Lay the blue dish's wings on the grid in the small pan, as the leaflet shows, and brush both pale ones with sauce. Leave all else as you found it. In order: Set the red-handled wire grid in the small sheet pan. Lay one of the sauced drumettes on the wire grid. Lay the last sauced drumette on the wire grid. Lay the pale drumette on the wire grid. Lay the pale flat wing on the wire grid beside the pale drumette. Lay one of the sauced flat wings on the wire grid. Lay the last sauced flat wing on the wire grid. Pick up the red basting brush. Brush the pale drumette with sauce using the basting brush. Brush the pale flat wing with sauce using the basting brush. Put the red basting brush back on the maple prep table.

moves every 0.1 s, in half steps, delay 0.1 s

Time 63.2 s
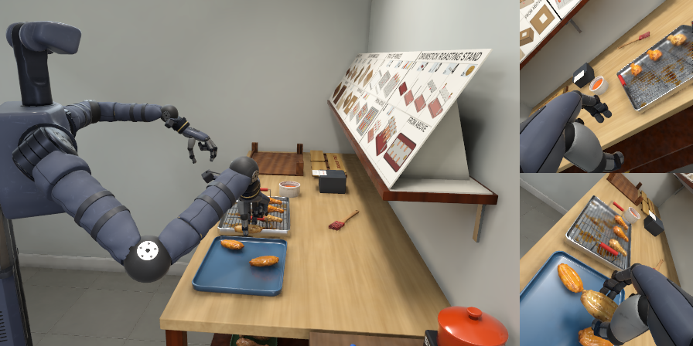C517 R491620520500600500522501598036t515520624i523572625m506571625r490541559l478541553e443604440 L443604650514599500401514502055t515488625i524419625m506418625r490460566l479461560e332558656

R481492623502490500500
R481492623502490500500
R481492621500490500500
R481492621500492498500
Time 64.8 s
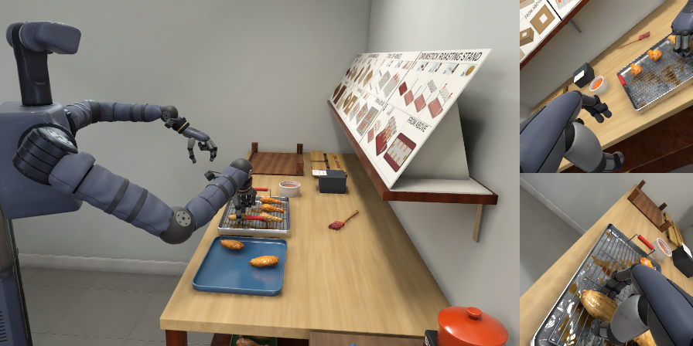C517 R483636578500600500506500600036t515520624i523572625m506571625r490541559l478541553e447606486 L443604650514599500401514502055t515488625i524419625m506418625r490460566l479461560e332558656

hold
Rt500503500i500498500m500498500
R500498500t500501500i500499500m500499500
R500496500t500499500i500502500m500502500
R500494500t500498500i500503500m500503500
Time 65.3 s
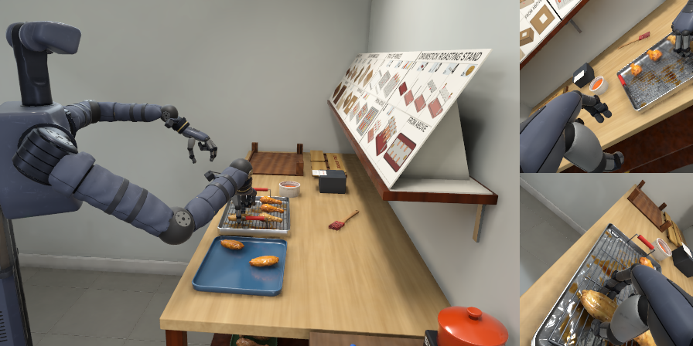C517 R483636578500600500506500600037t515520625i523572625m506571626r490541559l478541553e447606486 L443604650514599500401514502055t515488625i524419625m506418625r490460566l479461560e332558656

Rt500496500i500504500m500504500
Rt500493500i500507500m500509500r500500502l500500501
R500488500r500499504l500499504
R500472500r500499504
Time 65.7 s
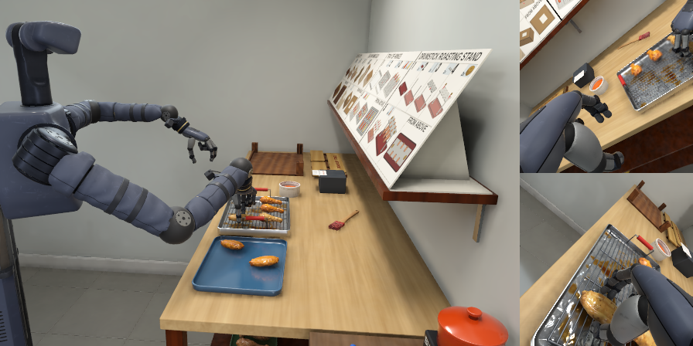C517 R483636578500600500507500600045t515516625i523577625m506576626r490541559l478541553e447606486 L443604650514599500401514502055t515488625i524419625m506418625r490460566l479461560e332558656

R498450490500504500500t500499500i500502500r500499505l500500503
R497428474498510500500r500500502l500500502
R494432446500522500500r500500502
R492464412500536500500r500500501
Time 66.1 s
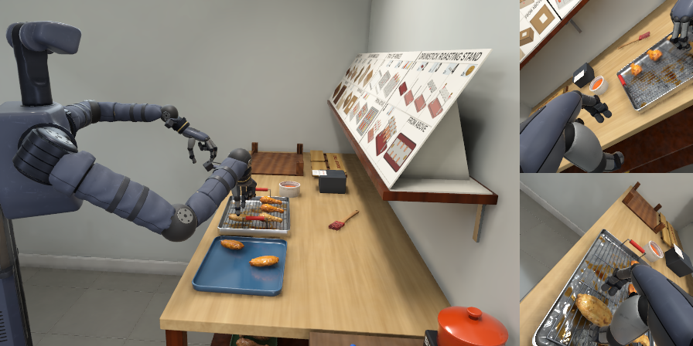C517 R483626576500600500510500600054t515512625i523581625m506582626r490540564l478540558e449603485 L443604650514599500401514502055t515488625i524419625m506418625r490460566l479461560e332558656

R490496390498544500500
R491510384500546500500l501499501
R490516388500546502500r500500501
R489518392498546502500
